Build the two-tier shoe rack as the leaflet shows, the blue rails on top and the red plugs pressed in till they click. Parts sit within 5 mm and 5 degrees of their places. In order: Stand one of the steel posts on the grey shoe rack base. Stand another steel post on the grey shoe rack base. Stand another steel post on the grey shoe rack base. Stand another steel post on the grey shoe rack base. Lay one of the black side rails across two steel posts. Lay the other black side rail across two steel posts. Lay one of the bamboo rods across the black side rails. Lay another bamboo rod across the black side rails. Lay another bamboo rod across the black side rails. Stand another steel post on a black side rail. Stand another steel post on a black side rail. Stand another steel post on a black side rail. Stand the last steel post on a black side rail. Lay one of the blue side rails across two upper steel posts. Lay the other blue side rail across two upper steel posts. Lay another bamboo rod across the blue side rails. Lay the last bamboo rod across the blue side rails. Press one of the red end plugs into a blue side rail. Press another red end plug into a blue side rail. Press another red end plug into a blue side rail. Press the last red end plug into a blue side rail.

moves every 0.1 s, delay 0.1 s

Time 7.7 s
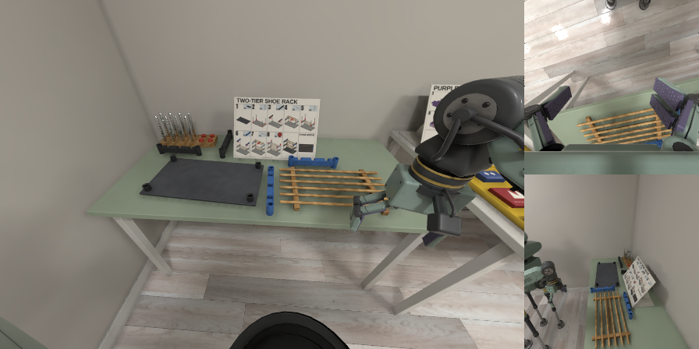C540 R564578300500600500406500535120e583543215

hold
R500498500
R500492500e500492500
R500484500e500483500
R500476500e500477500
R500472500e499476501
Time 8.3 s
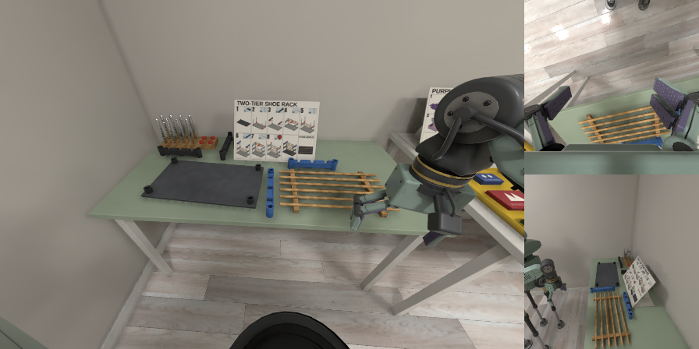C540 R564578300500600500406500535120e583544215

R500474500e500477501
R500477500e500478500
R500480500e500479500
R500481500e500480500
R500480500e500480500
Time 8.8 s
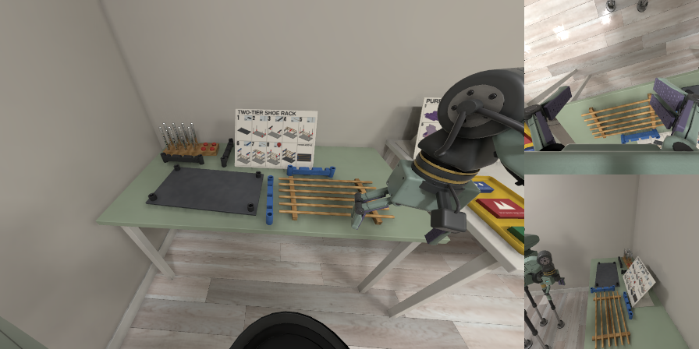C540 R564576300500600500406500535120e583542216

R500480500e500480500
R500483500e501481499
R500490500e501485499
hold
hold
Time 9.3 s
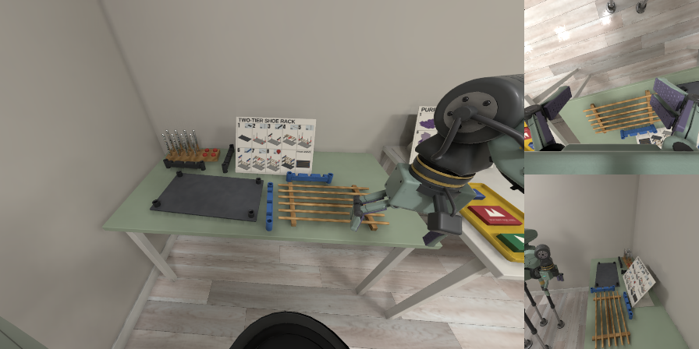C540 R564579300500600500406500535120e583543215

hold
R500499500
hold
Re503504502
Re508512506
hold
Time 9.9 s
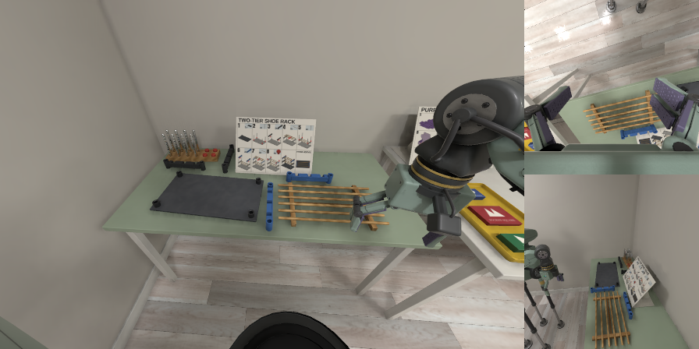C540 R564579300500600500406500535120e584544215

Re504507504
hold
hold
hold
hold
B502504502
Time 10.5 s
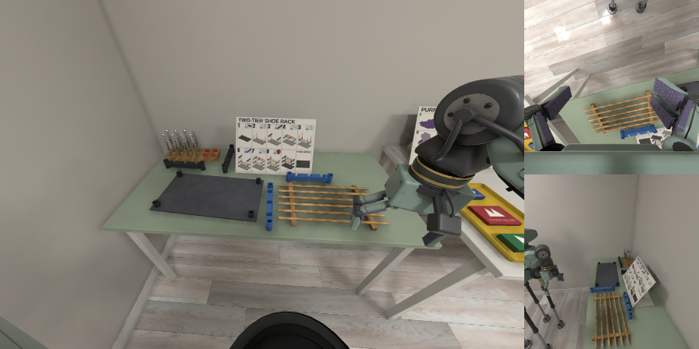C540 R564578300500600500406500535120e586547217

B506510506
B510516510
B513521514
B516527517
B519532520
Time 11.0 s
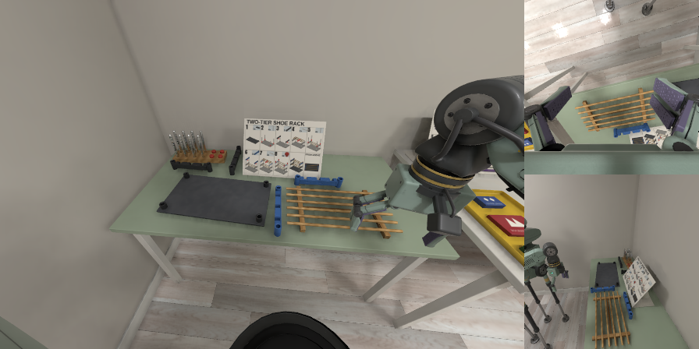C540 R564578300500600500406500535120e587547215

B522536523
B523539525
B525542526
B525543527
B526544528
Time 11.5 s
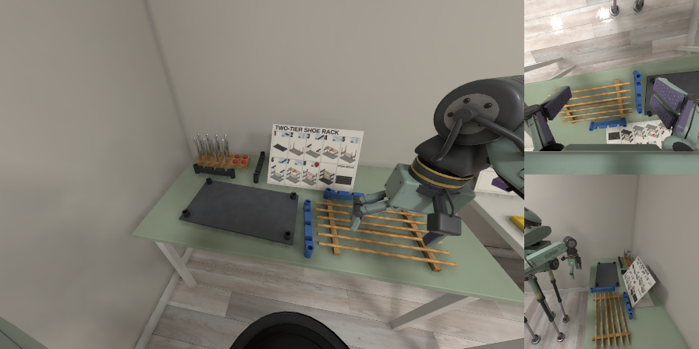C540 R564578300500600500406500535120e588547214

B525543528
B525542526
B524541525
B523539524
B521535523
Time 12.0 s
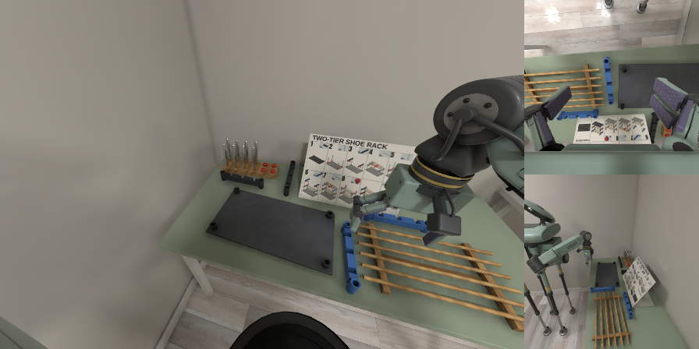C540 R564578300500600500406500535120e588547214

B518531520
B515525516
B512519512
B509514509
B505508505
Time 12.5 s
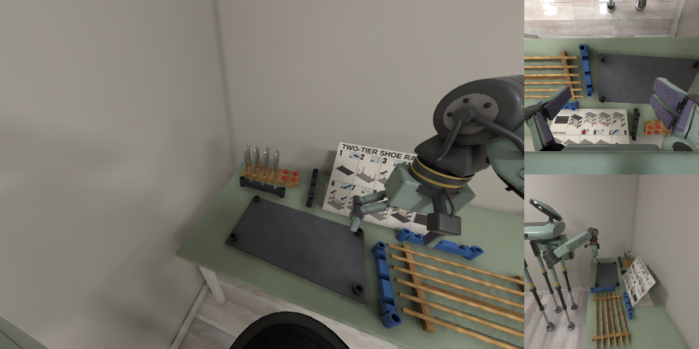C540 R564578300500600500406500535120e586547217

hold
hold
hold
hold
hold
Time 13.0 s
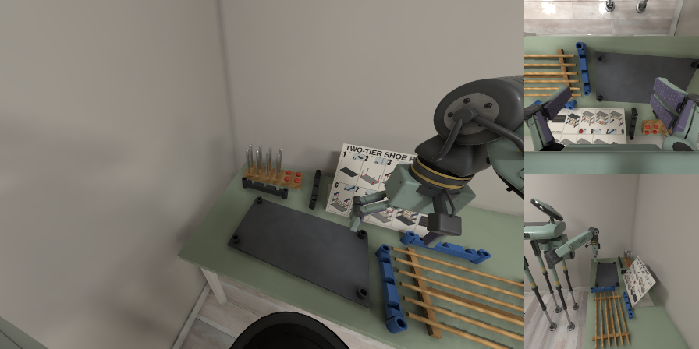C540 R564578300500600500406500535120e586547217

R497495507500505500460
R494491515499510500460
R490493527498515501460e504488532
R487499535498518501460e508493541
R486504540499519501460e509499547
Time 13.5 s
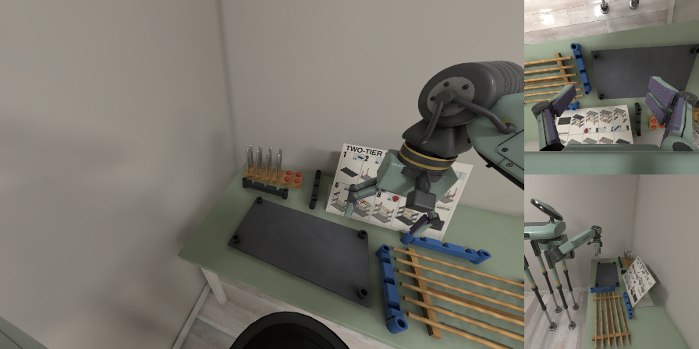C540 R562576308499600498413500549105e586542224

R485506540499520501460e505497544
R484508540499520501460
R485508539499520501460
R485508539500520501463e499499539
R485508540500520502500e499505541
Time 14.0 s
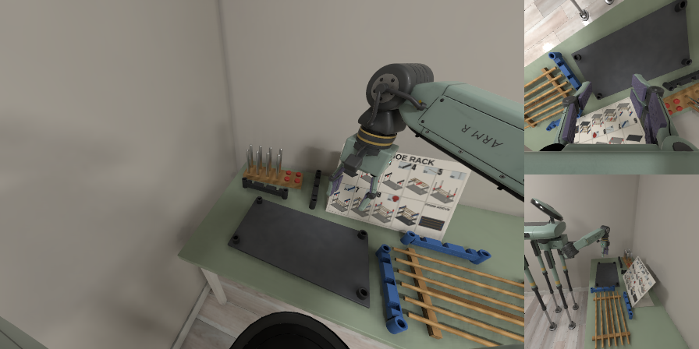C540 R554579328496600496436501577060e587539246

R486509540500520502500e496502538
R486508539500520501500e495504538
R485507539500520501500e496509539
R485509540500520502500
R485509541500520502500
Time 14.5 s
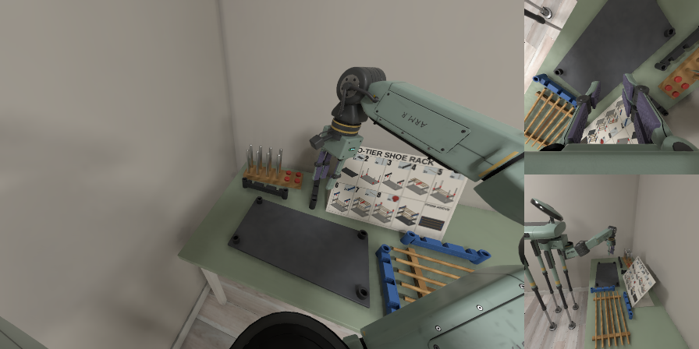C540 R546583349492600496467501594036e586541268

R485508540501520502500e490507533
R485508539501520502500e491514534
R485509540501520502500e489511533
R485509540501520501500e486505529
R485508539501520501500
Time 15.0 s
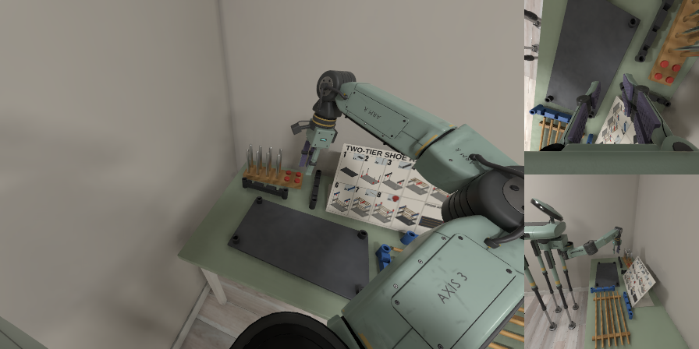C540 R539587368488599499499501600036e580545286

R485508540501520502500
R486508540502520502500
R486509540502520502500
R486508540502520502500
R485508540502520501500
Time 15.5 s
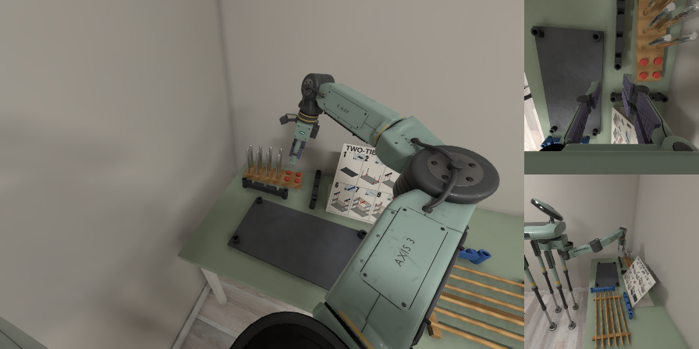C540 R531592390485599505538501592036e570547301

R486508539502520501500
R486508540502520501500
R486508540502520501500
R486508538502519501500
R488508535503518501500
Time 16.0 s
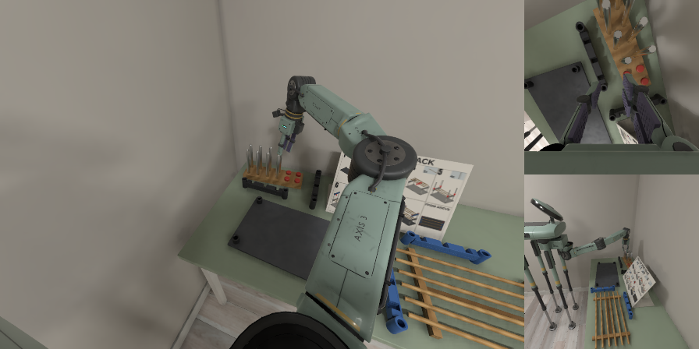C540 R523596411486598512568501573036e555550316

R490507529503515501500
R494507520502510500500
R497507511501505500500
R500507504
R501505501
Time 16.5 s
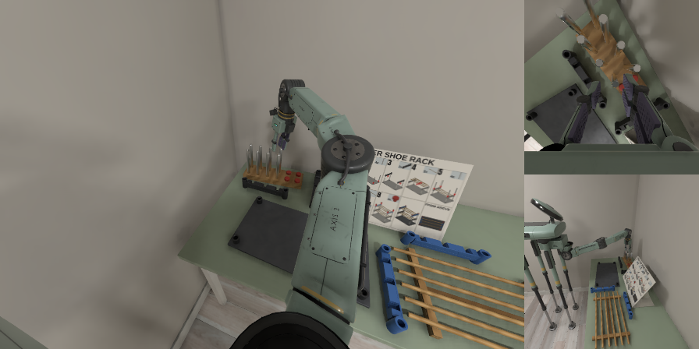C540 R519600422488598516581500559036e544554324

R500504500
hold
hold
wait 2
R500500500
R501507501
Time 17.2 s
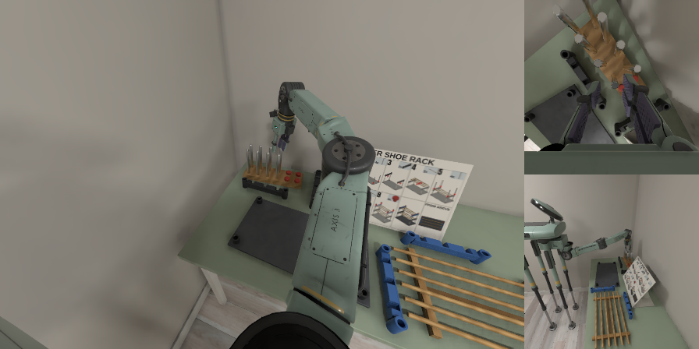C540 R519601422488598517581500559036e545554324

R504519503
R504530504
R502534502
R500531500
R501523500
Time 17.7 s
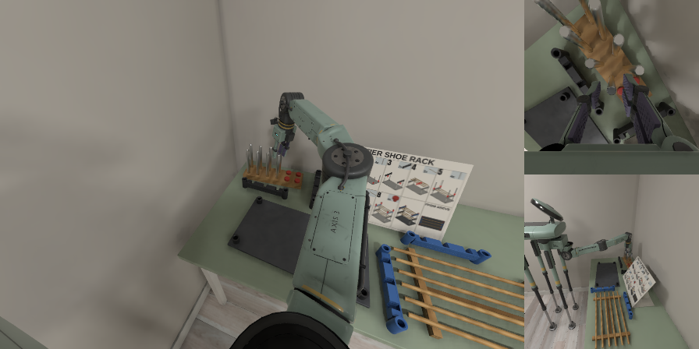C540 R520612423488598516581500559036e546559325

R500513500
R500506500
hold
hold
R499499500500500500464
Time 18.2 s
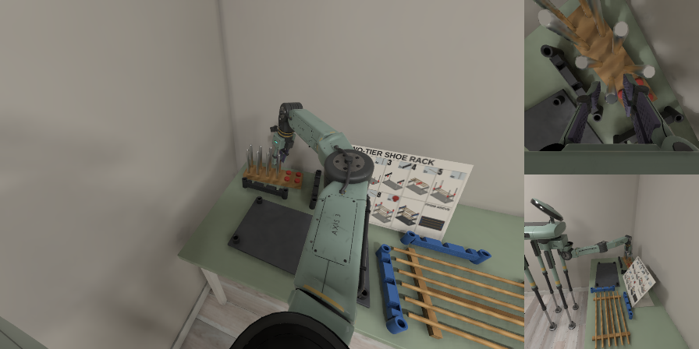C540 R520619423488598517581500559036e548562325

hold
hold
R500500500
hold
hold
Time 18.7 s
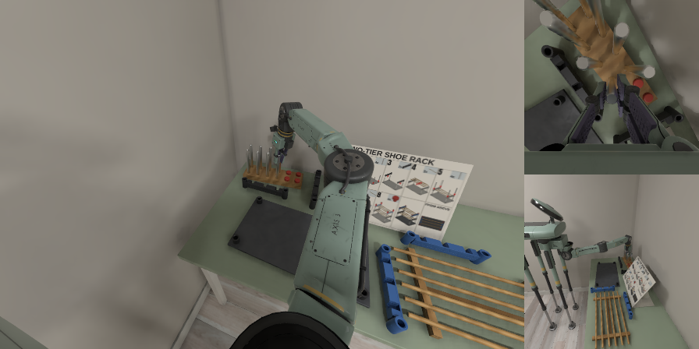C540 R520618423488598517581500559016e548562325

hold
hold
hold
hold
hold
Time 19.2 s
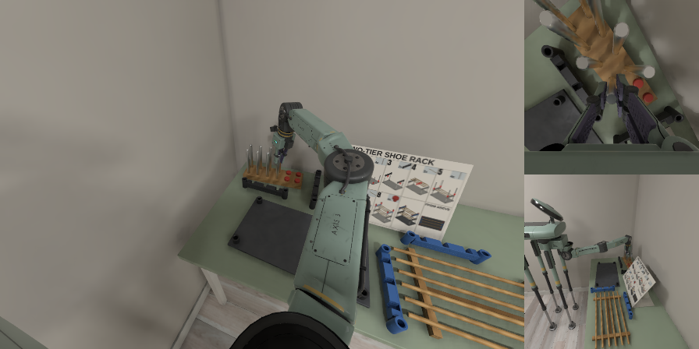C540 R520618423488598517581500559014e548562325

hold
R500488500
R501475499
R507462493
R514460485500501500500
R525467473
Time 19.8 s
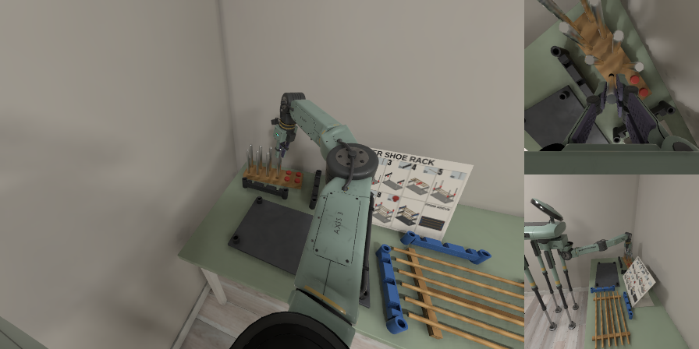C540 R522607421488598517581500559014e548558324

R533480465500501500500
R538492460
R538498458499501501500
R538501458e537491458
R539502458499501501500
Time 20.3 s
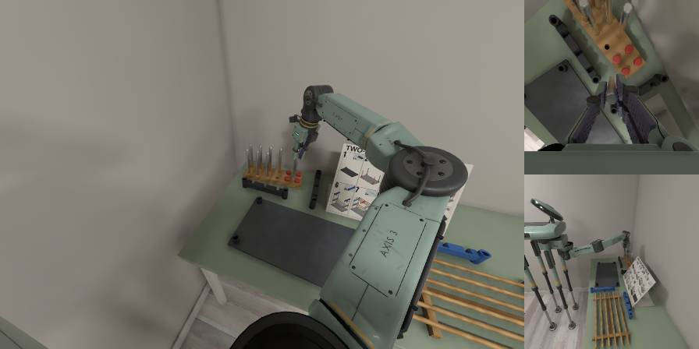C540 R539600402488598518582499557014e567550306

R539503458499501500500
R539503457499501500500e531509459
R538502459e528513460
R538502459499501500500e524510458
R539502458e519503457
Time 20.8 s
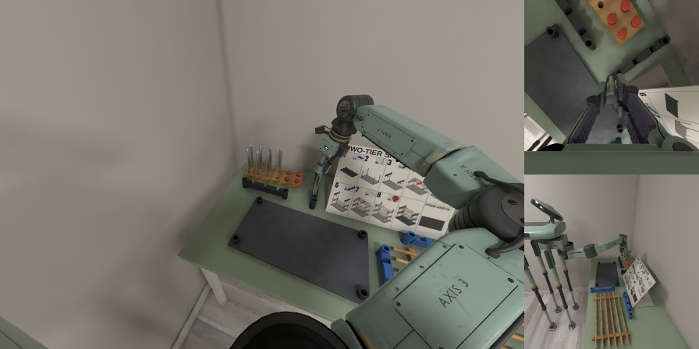C540 R559601380489598518583499556014e583550284

R538502458499501501500
R539502458
R538502459499501500500
R539502458
R538502459
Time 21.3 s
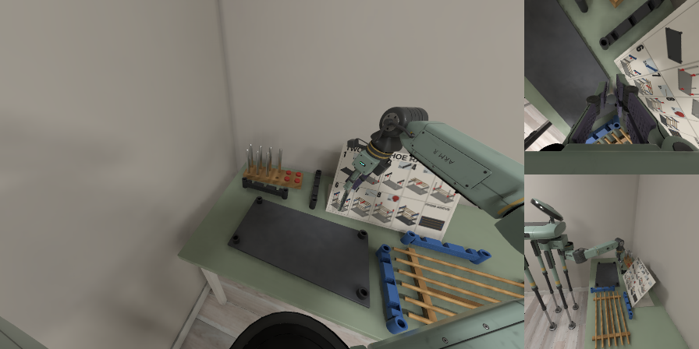C540 R579602359489598518584500554014e592552260

R536502462500501500500
R534502464
R526502472
R518503480
R510505489499501500500
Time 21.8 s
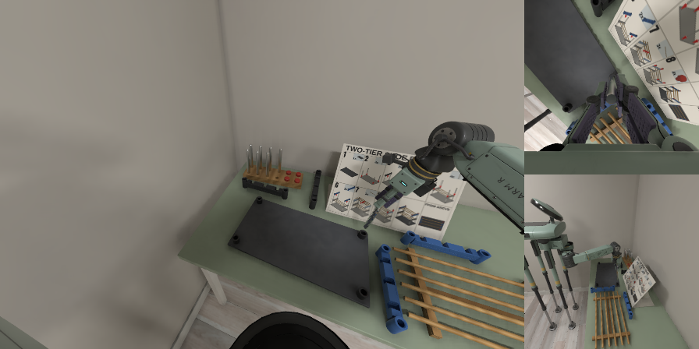C540 R595603341489598518585500553014e594555241

R503506496
R500506500
R500505501
hold
hold
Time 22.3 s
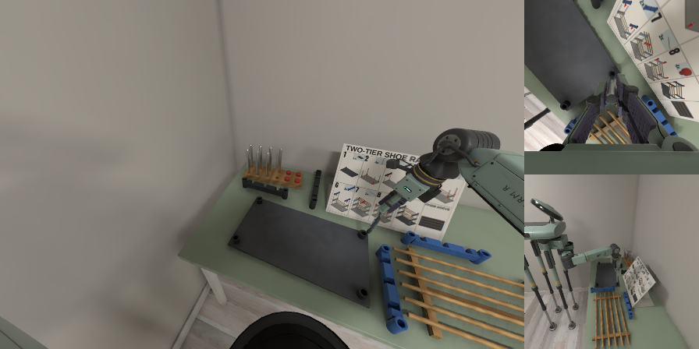C540 R597605339489598518585500552014e594556239

hold
R497504506
R495509512
R496513510
R499514504
R500514500
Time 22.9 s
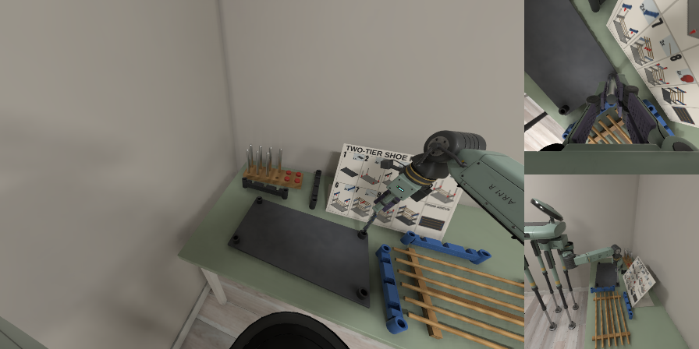C540 R596609342489598517585500553014e594558242

R500514500
R500515500
R500514500
R500508500
R500503500
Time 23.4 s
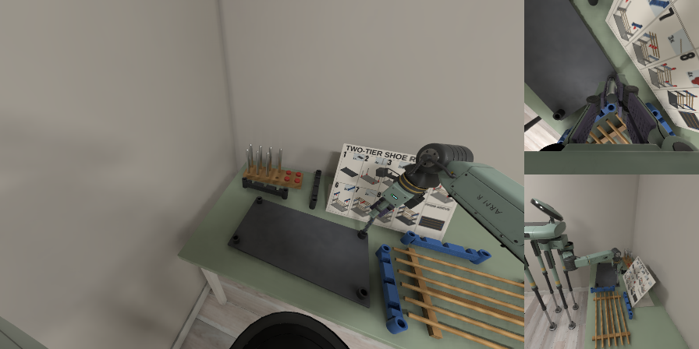C540 R596616342489598518585500553014e595561242

hold
hold
R500500500
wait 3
R500500500500500500521
hold
hold
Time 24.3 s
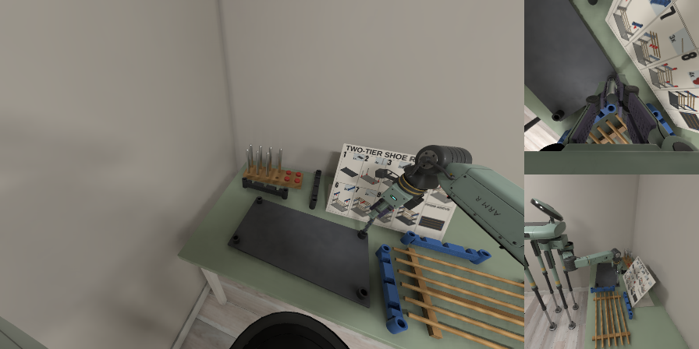C540 R596617343489598518585500553017e595562242

hold
hold
hold
R500496500
R500487500
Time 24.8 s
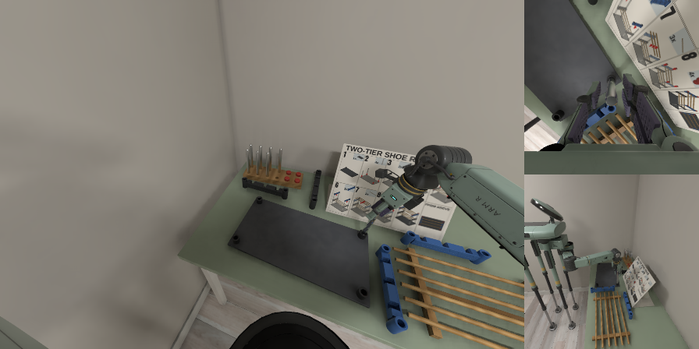C540 R596617342489598518585500553036e595562242

R499475501
R495465505
R486465513500501500500
R474475525500503500500
R465488534500504500500
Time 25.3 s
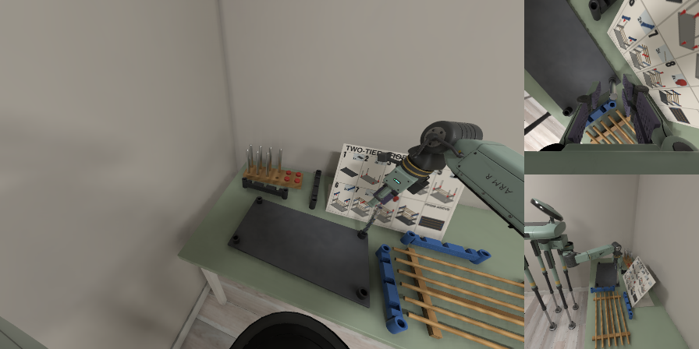C540 R592602346489598518586500551036e594555244

R461495538500504500500
R459498539500504500500
R460499538500504500500
R461499537500504500500
R461499538500504500500
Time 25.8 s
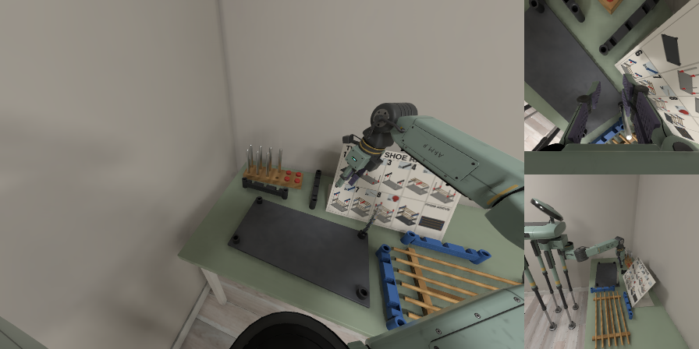C540 R572600366491598518589500545036e590550264

R459499538501504500500
R459499538501504500500
R460498538501503500500
R460499539500503500500
R460499539501504500500
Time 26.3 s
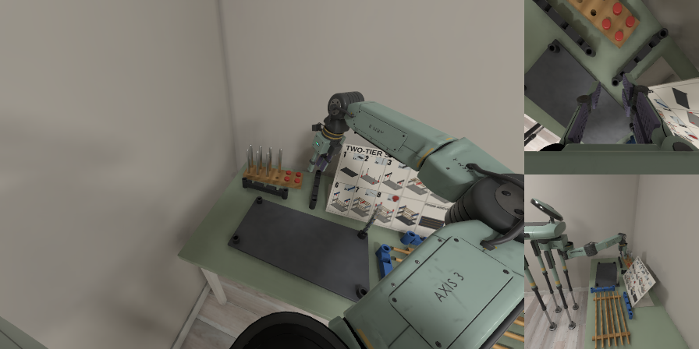C540 R551599386492598519592500539036e581548286

R461499537501504500500
R461499537501504500500
R459499539501504500500
R459499539501504500500
R460499538501504500500
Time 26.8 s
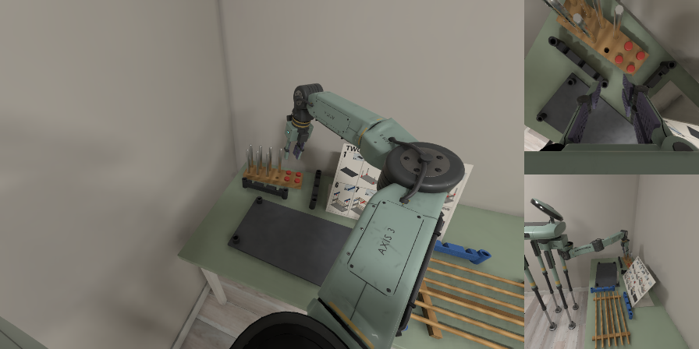C540 R530599406493598519595501532036e565548307

R461499538501504499500
R464500536501504499500
R467500532501503500500
R475501524501502500500
R485503516501502500500
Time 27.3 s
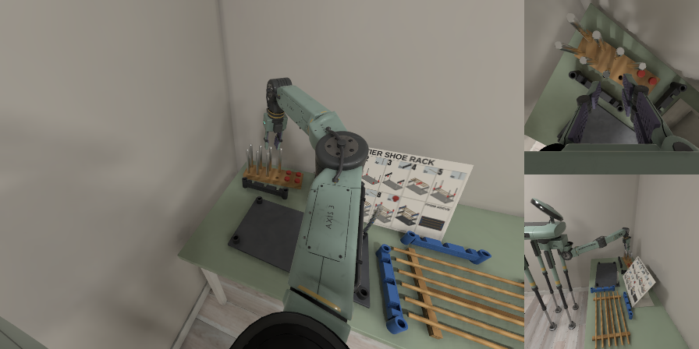C540 R511599424494598519597501526036e541552325

R494505507
R499507502
R501506500
R501504501
hold
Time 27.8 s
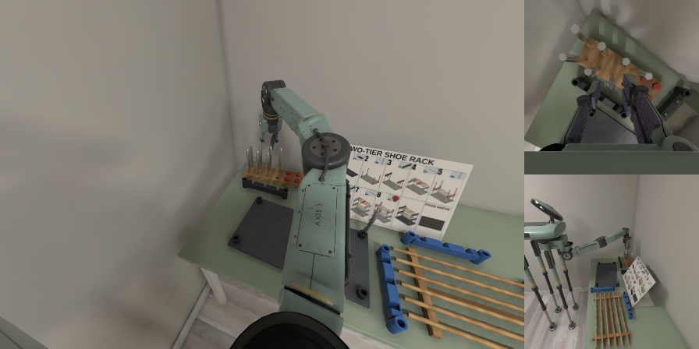C540 R508601427495598520597500525036e535554328

hold
R500500499
hold
R500500500
R500505500
